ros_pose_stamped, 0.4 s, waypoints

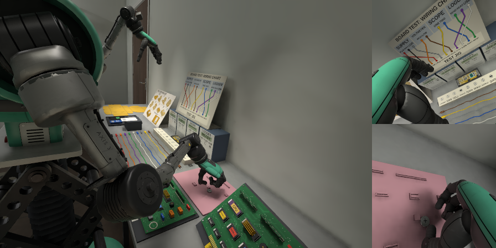R 495 -212 27, -1 -1 -100, 79 -61 0, 17, tips 17 24 107, 17 70 108, 6 44 74, -10 40 66, -21 39 59. L 420 264 498, 0 0 -100, -100 0 0, 96, tips 15 12 123, 21 -106 124, 4 -106 125, -13 -107 122, -28 -104 102. Base. Camera 49 -610 478, 56 77 -31, 82 -57 9
right_pose: {position: {x: 0.4950, y: -0.2124, z: 0.0274}, orientation: {x: 0.898, y: 0.440, z: -0.006, w: 0.003}}
right_gripper: {position: 0.0174}
right_thumb: {thumb_x: 0.0169, thumb_y: 0.0243, thumb_z: 0.1066}
right_index: {index_x: 0.0169, index_y: 0.0697, index_z: 0.1078}
right_middle: {middle_x: 0.0064, middle_y: 0.0437, middle_z: 0.0742}
right_ring: {ring_x: -0.0102, ring_y: 0.0400, ring_z: 0.0656}
right_little: {little_x: -0.0211, little_y: 0.0388, little_z: 0.0591}
left_pose: {position: {x: 0.4201, y: 0.2643, z: 0.4982}, orientation: {x: 0.707, y: -0.707, z: -0.001, w: 0.002}}
left_gripper: {position: 0.0960}
left_thumb: {thumb_x: 0.0150, thumb_y: 0.0120, thumb_z: 0.1231}
left_index: {index_x: 0.0211, index_y: -0.1057, index_z: 0.1242}
left_middle: {middle_x: 0.0040, middle_y: -0.1062, middle_z: 0.1253}
left_ring: {ring_x: -0.0125, ring_y: -0.1069, ring_z: 0.1215}
left_little: {little_x: -0.0281, little_y: -0.1044, little_z: 0.1022}
base: {forward: 0.0000, left: 0.0000, turn_left: 0.000}

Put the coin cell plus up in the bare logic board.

right_pose: {position: {x: 0.4936, y: -0.2134, z: -0.0039}, orientation: {x: 0.900, y: 0.436, z: -0.010, w: 0.005}}
right_gripper: {position: 0.0175}
right_thumb: {thumb_x: 0.0165, thumb_y: 0.0234, thumb_z: 0.1073}
right_middle: {middle_x: 0.0064, middle_y: 0.0437, middle_z: 0.0743}
right_ring: {ring_x: -0.0103, ring_y: 0.0399, ring_z: 0.0658}
right_little: {little_x: -0.0205, little_y: 0.0381, little_z: 0.0584}
base: {forward: 0.0001, left: 0.0000, turn_left: 0.000}
